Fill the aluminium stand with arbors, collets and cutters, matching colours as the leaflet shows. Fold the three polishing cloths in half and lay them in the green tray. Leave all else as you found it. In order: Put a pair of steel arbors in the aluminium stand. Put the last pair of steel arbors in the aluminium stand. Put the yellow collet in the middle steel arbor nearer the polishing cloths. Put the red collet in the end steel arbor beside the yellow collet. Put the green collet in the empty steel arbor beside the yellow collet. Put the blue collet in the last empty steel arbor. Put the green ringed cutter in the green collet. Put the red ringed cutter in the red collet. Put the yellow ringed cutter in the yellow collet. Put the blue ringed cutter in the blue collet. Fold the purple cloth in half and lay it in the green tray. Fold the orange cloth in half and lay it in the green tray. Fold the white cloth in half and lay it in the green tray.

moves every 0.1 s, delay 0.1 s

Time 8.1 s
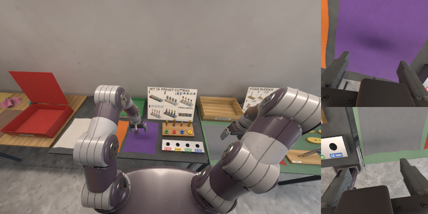C548 R607656325500600499600500499094e575547290 L459682353500600500600500500094e456564319 E500548

hold
hold
hold
hold
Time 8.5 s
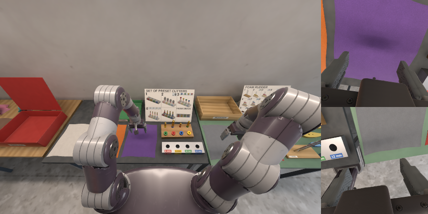C548 R607656324499600499600501499094e575547290 L459682353500600500600500500094e456564319 E500548

hold
hold
hold
hold
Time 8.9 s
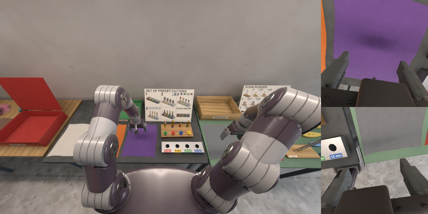C548 R607656325499600499600501499094e575547291 L459682353500600500600500500094e456564319 E500548

hold
hold
R499499507502496499500
R498499516504493498500
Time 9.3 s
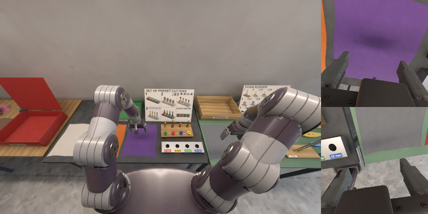C548 R607656325499600499600501499094e574547291 L459682353500600500600500500094e456564320 E500548

R498499524506490498500
R497499529507487498500
R497499531508486497500
R497499532509486497500
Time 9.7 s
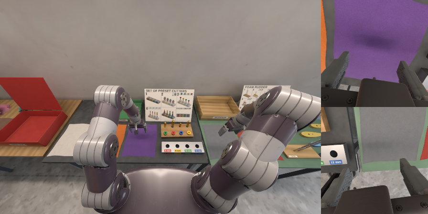C548 R607656335502600507599497513094e574548294 L459682353500600500600500500094e456564320 E500548

R497499532509485497500
R497499532508485497500
R497499531508486498500
R497499531509486498500
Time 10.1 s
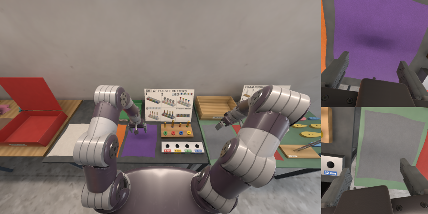C548 R606656349503598519594490534094e574551298 L459682353500600500600500500094e456564320 E500548

R497498532509486497500
R497498531509486497500
R497498531509486497500
R496498532508486497500
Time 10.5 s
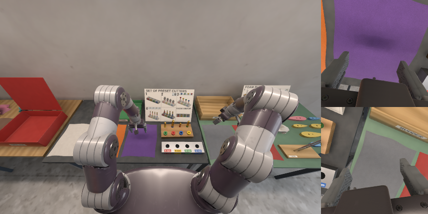C548 R605656362502595530584482551094e575554302 L459682353500600500600500500094e456564319 E500548

R496498532508486497500
R496498531509486498500
R496498531509486498500
R497498531509486497500
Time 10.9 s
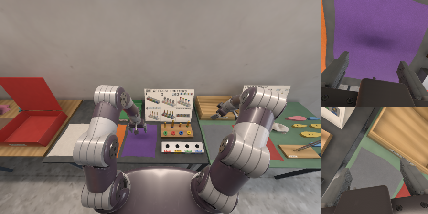C548 R604656376498591541571473565094e576559307 L459682353500600500600500500094e456564319 E500548

R496498531509486497500
R496498531509486497500
R496497531509486497500
R496497530509486498500
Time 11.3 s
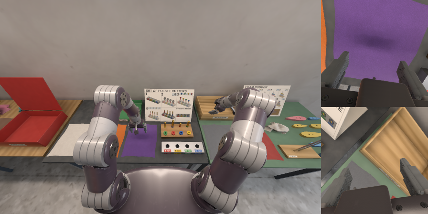C548 R603656390492586550555462574094e578566312 L459682353500600500600500500094e456564319 E500548

R496497531509485498500
R496498531509486497500
R495498530509486497500
R495497530509486497500
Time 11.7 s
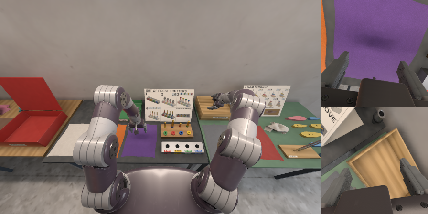C548 R601656403483580557537452579094e580575318 L459682353500600500600500500094e456564319 E500548

R496498530509486497500
R496498529508487498500
R496498522507490498500
R497498514505493498500
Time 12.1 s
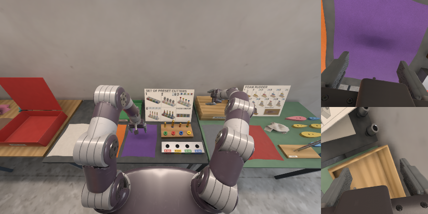C548 R600656417474575561519442579094e582588325 L459682353500600500600500500094e456564319 E500548

R498497506
R499497501502499500500
hold
R499499499
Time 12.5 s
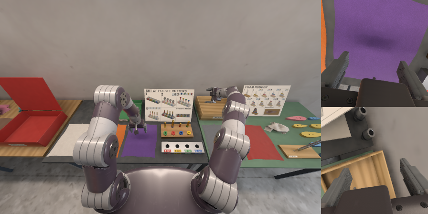C548 R599655421471572563513438577094e583593326 L459682353500600500600500500094e456564319 E500548

hold
hold
R498498498
hold
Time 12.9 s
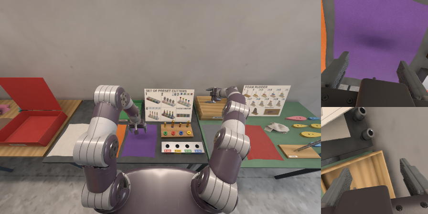C548 R599656421471572563513438577094e583593326 L459682353500600500600500500094e456564319 E500548

hold
R499498498
hold
hold
L495497494499504499500
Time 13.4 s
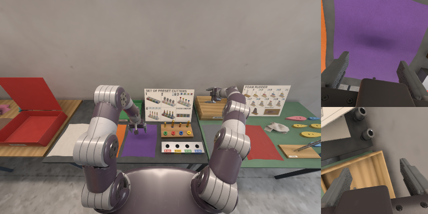C548 R599655420471572563513438577094e583593326 L459682353500600500600500500094e456564319 E500548

L491494488499509499500
L487491483498513498500
L484490479497515498500
L483490478497516497500
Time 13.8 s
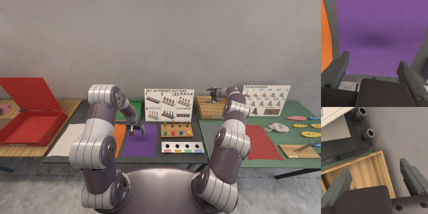C548 R599655420471572563513438577094e583593326 L455679348502600498599498486094e453561317 E500548

L483490478497517497500
L483489479496517498500
L484489478496516498500
L484489478496516498500
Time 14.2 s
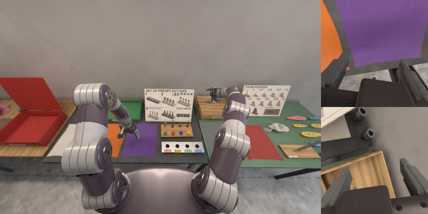C548 R599655421471572563513438577094e583593326 L448675339505600492592493462094e448557312 E500548

L483489478497516498500
L482489478497517498500
L482489478497517498500
L483489479496516498500
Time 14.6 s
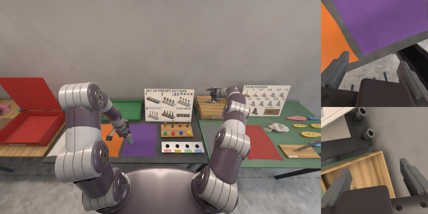C548 R599655421471572563513438577094e583593326 L441670330506599487580488441094e443553307 E500548

L483490479496516498500
R499499499 L482490479496517498500
L482489478497517498500
L482489478497517498500
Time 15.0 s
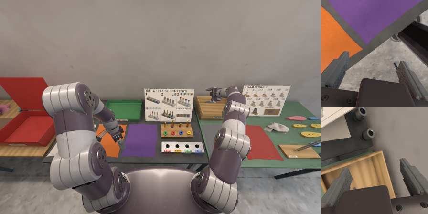C548 R599655421471572563513438577094e583593326 L434666321505598481562482424094e440550301 E500548

L483489478496516499500
L483489478496516499500
L482489478497517498500
L482489478497517498500
